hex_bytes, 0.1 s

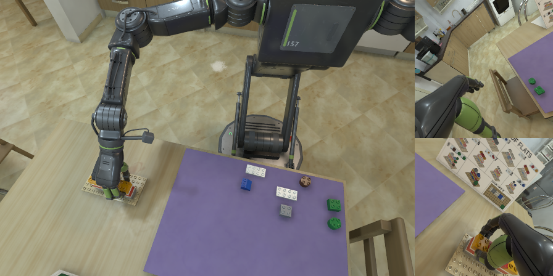R -256 663 250, 1 100 -1, -25 -1 -97, 25, tips 16 27 124, 23 67 125, 7 67 124, -10 43 56, -22 42 51. L 548 432 242, -1 100 0, 11 0 99, 96, tips 15 12 123, 21 -106 124, 4 -106 125, -13 -107 122, -28 -104 102. Base. Camera 738, -1 85 53, 100 1 0

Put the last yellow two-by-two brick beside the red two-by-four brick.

7FE8017E9800800800E507E675A85480884A81C80684C826800800800800800800800800800800800800000800800800800800800800800800800800800800800800800800800
